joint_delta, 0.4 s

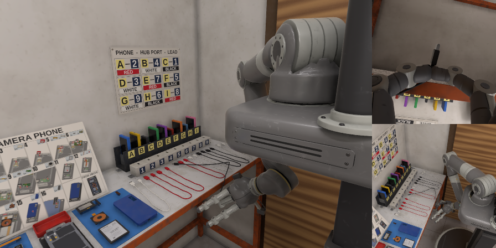R joints 45 95 -4 130 -1 -112 -88, 363 -115 735, 81 -1 -58, -7 99 -11, 0, tips 0 -14 157, 30 127 155, 0 3 158, -30 127 155. Torso joints 889. Base. Camera -108 535 1267, 68 -68 -27, -72 -70 -4

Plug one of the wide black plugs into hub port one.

R478529504451509540503500t500511493i500501499m500484489r500501499 B500500500
